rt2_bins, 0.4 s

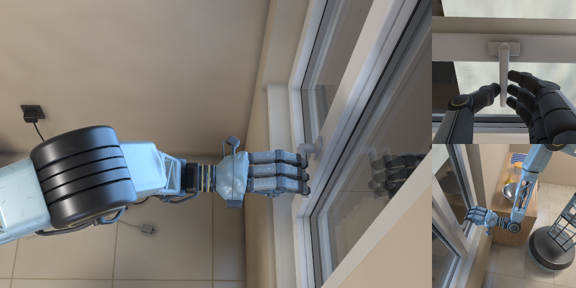R 855 -361 1169, 70 -71 0, -3 -2 100, 10, tips 0 -18 175, 30 15 177, 0 15 177, -30 16 178. Camera 350 -566 2271, 35 31 -88, 71 -71 4

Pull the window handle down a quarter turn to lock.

0 130 130 112 168 89 125 255 128 128 128 128 128 128 128 128 128 128 127 128
